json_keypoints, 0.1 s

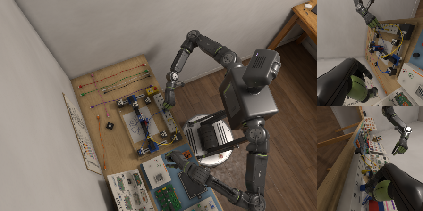R 431 -106 74, 55 37 -75, -18 93 33, 0, tips 14 44 123, 19 54 126, 6 45 63, -11 43 56, -22 41 51. L 496 249 246, 67 0 -74, 0 100 0, 12, tips 15 -28 125, 15 -66 126, 7 -43 74, -10 -40 66, -21 -39 60. Base. Camera 610 400 1424, -10 -37 -92, -98 18 3
{"right": {"points": [365.4, -150.5, 163.2, 433.1, -114.9, 70.2, 429.4, -96.4, 76.9], "thumb": [14.2, 44.3, 123.4], "index": [19.3, 53.9, 126.5], "middle": [6.4, 44.8, 62.9], "ring": [-10.6, 43.1, 56.2], "little": [-22.2, 41.4, 51.4]}, "left": {"points": [415.7, 249.0, 335.3, 495.7, 265.1, 246.0, 495.9, 233.4, 246.0], "thumb": [15.1, -27.7, 124.6], "index": [15.4, -65.8, 125.7], "middle": [6.7, -43.1, 73.7], "ring": [-9.8, -40.2, 65.8], "little": [-21.1, -39.4, 59.8]}, "base": [0.0, 0.0, 0.000]}

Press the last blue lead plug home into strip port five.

{"right": {"points": [366.1, -149.9, 158.5, 432.8, -115.2, 64.4, 429.3, -96.6, 70.9], "thumb": [15.9, 55.1, 119.3], "index": [19.5, 36.7, 120.1], "middle": [6.4, 44.8, 62.8], "ring": [-10.7, 43.4, 55.9], "little": [-21.3, 41.4, 52.0]}, "left": {"points": [416.4, 248.9, 335.1, 496.3, 265.1, 245.6, 496.5, 233.3, 245.7], "thumb": [14.9, -27.4, 124.6], "index": [15.3, -65.5, 125.7], "middle": [5.8, -43.4, 73.2], "ring": [-9.9, -40.9, 65.1], "little": [-21.6, -39.4, 59.0]}, "base": [0.2, -0.1, 0.000]}
